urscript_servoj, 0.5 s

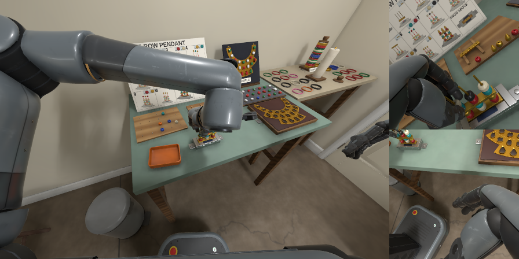R joints -51 79 75 112 134 -110 22, 265 -435 1015, -60 47 -65, 79 25 -56, 96, tips 17 -13 122, 29 106 123, 6 107 125, -18 107 121. L joints 110 40 -83 111 -108 95 -69, 449 -40 929, 11 3 -99, -94 -31 -11, 8, tips 17 -35 124, 25 -60 125, 6 -59 125, -13 -40 60. Torso joints 512. Base. Head -2 46. Camera 131 -3 1267, 69 -3 -72, -4 -100 0
servoj([-0.8876, 1.3837, 1.3104, 1.9574, 2.3327, -1.9286, 0.3834]) # right
rq_move(0) # right
set_thumb([0.017, -0.013, 0.122]) # right
set_index([0.029, 0.106, 0.123]) # right
set_middle([0.006, 0.107, 0.125]) # right
set_ring([-0.018, 0.107, 0.121]) # right
servoj([1.9241, 0.6977, -1.4497, 1.9403, -1.8849, 1.6577, -1.1966]) # left
rq_move(233) # left
set_thumb([0.017, -0.035, 0.124]) # left
set_index([0.025, -0.060, 0.125]) # left
set_middle([0.006, -0.059, 0.125]) # left
set_ring([-0.013, -0.040, 0.060]) # left
set_torso([0.512])
set_base([0.000, 0.000, 0.0000])
set_head([-0.0363, 0.8038])

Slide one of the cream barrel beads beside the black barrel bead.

servoj([1.9649, 0.7287, -1.4041, 1.9185, -1.8301, 1.6861, -1.2543]) # left
rq_move(255) # left
set_thumb([0.017, -0.042, 0.121]) # left
set_index([0.025, -0.056, 0.124]) # left
set_middle([0.006, -0.056, 0.124]) # left
set_ring([-0.013, -0.041, 0.057]) # left
set_base([0.000, 0.000, 0.0001])
